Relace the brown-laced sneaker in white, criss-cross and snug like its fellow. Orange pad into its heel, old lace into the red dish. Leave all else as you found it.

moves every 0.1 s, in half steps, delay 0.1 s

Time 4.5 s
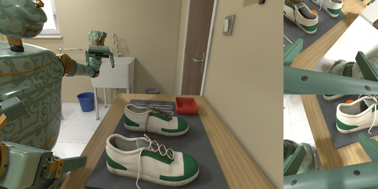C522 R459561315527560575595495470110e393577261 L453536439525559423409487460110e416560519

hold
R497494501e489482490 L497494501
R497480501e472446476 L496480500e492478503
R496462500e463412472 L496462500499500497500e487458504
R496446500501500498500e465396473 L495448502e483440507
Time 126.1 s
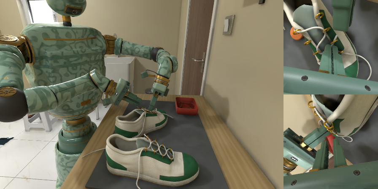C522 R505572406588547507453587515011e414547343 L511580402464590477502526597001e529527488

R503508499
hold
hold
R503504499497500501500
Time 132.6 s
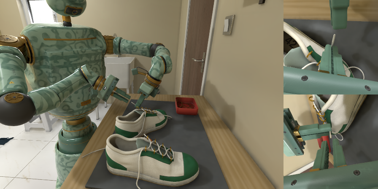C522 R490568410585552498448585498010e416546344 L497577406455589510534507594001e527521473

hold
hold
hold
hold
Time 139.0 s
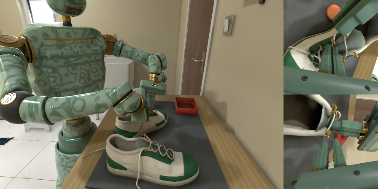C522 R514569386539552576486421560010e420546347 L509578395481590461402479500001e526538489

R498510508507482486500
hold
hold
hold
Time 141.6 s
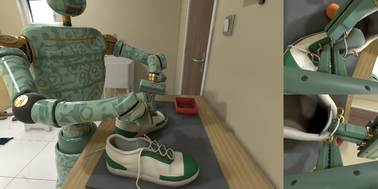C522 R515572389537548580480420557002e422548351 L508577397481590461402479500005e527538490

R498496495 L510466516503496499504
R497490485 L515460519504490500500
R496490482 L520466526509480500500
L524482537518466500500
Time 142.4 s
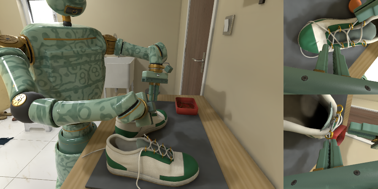C522 R515570387537548580480420557002e422547350 L516571409493596473408483464011e529531495

L524536558530442499500
L523544552525452499500
L518552543521464499503
L514558534516472499500
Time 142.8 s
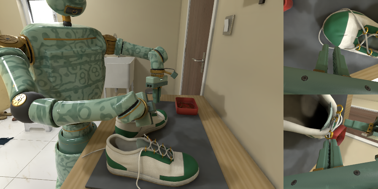C522 R515570387537548580480421557002e422547350 L521579421500600492431494428011e529530498

L510548525512482499500
L505524512
hold
hold
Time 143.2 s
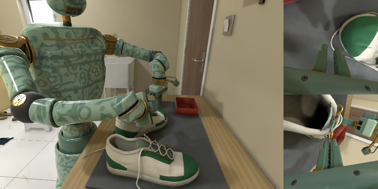C522 R515570387537548580480421557002e422547350 L524588426500600500442501418014e528534499

hold
hold
L496510503500488500497
L494522504499478502497
L494532504499482502500
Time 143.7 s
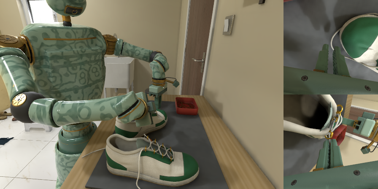C522 R515570387537548580480421557002e422547350 L523590426500600501447501415011e528534499

L497534501
L500528500
L500522500
L499518502
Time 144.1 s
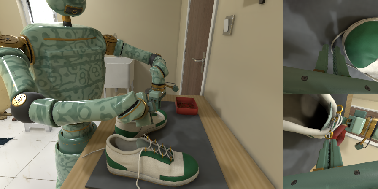C522 R515570387537548580480421557002e422547350 L523597426499600500451500413011e526539499

L499516502
hold
L499510502501500498489
hold
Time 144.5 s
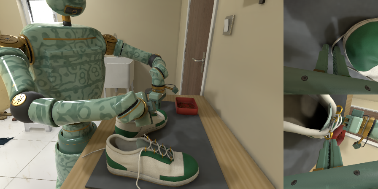C522 R515570387537548580480421557002e422547350 L523598426500600500451500413011e526539499

R500500500
L502510505500500500500
hold
hold
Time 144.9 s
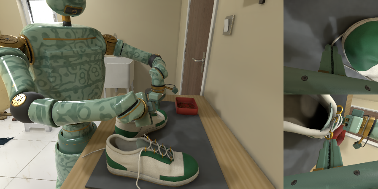C522 R515570387537548580480421557002e422547350 L523598426500600499451499413002e526539499

L514500503
L526492502
L537484499
L535476493500504500500
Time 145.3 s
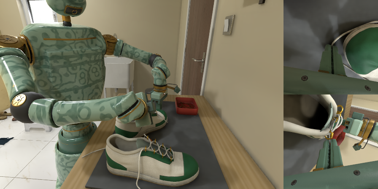C522 R515571387537548580480421557002e422547350 L527596426500600500451500413002e527538499

L532472485500514500500
L532470476499524497500
L530466473498528499500
L527460469497528501500
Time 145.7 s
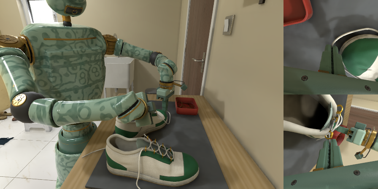C522 R515570387537548580480421557002e422547350 L534590422500600500439500420002e528533495

L519452472494522504500
L510444471490518506500
L498440479488516510500e504484493
L486440484488516510500
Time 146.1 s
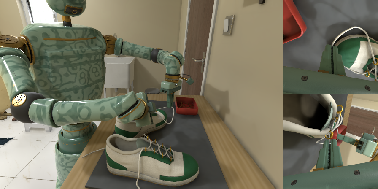C522 R515570387537548580480420557002e422547350 L537580416495600494429492430002e529528491

L473442491488516510500
L468446497488516510500
L476466499492510507500
L490488502
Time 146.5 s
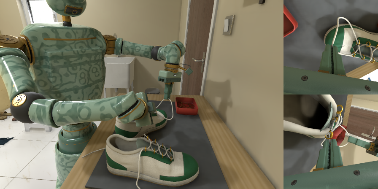C522 R515570387537548580480420557002e422547350 L532570414488599488423483439002e530526493

hold
hold
hold
hold
R497488489499504502500 L495510497499500502500
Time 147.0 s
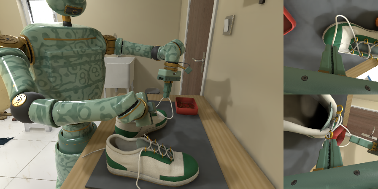C522 R515570387537548580480421557002e422547350 L531569415488598488423482439002e530526493

R496476478498510504500 L489520495496500503500
R494468472497512505500 L486526493
R493468474497510505500 L487526495496502500500
R494470472498510504500 L488526496495502502500
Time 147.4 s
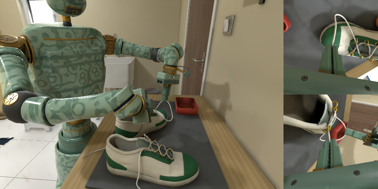C522 R514565382541551576486421560002e419544345 L529574413486598485423480440002e529529494

R495474470498512504500 L488526496495500502500
R492478467497514505500 L488526494495500502500
R491484464496516507500 L488524494495500502500
R492488462495516506500 L493514496
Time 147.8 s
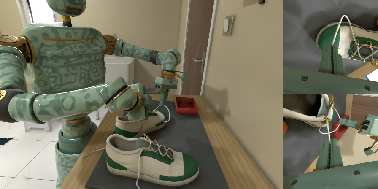C522 R513560375546554571495422562002e416542341 L527580412485597482423477441002e528534495

R492490462495516506500 L497506501500500500512
R495494475498510504500
L498494499500500500500
L499470497
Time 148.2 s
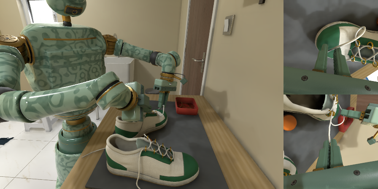C522 R512559369549556566502423564002e413540339 L526581412484597482423476441014e528534495

R499498502 L498448495
L493444487496506498500
L487456477492514494500
L480470465488524492500
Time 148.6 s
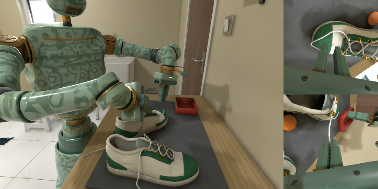C522 R512559369549556567502423564002e413540339 L525571409485597480420476445014e529529493

L475480453485530490500
L472486450483532489500
L472488450481532488500
L474488451481532488500
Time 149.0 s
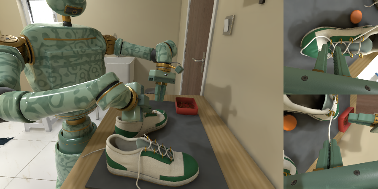C522 R512559369549556567502423564002e413540339 L521568401487595473410477464014e529529488

L472488450481532488500
L472488450481532488500
L471488451481532488500
L471488451483532489500
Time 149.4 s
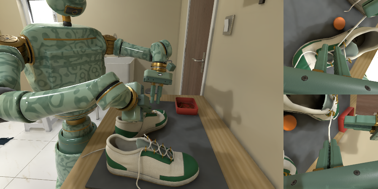C522 R512559369549556567502423564002e413540339 L515566390487592464402482489014e528530482

L471486451483532489500
L471486451481532488500e491512470
L472488454482530491500
L482494470489518495500
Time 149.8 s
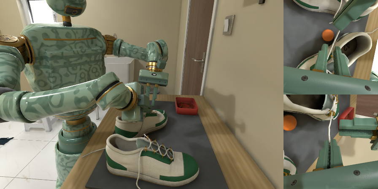C522 R512559369549556567502423564002e413540339 L509563380485588456401490514014e526530476

L495496488495506497500
hold
hold
L499498502
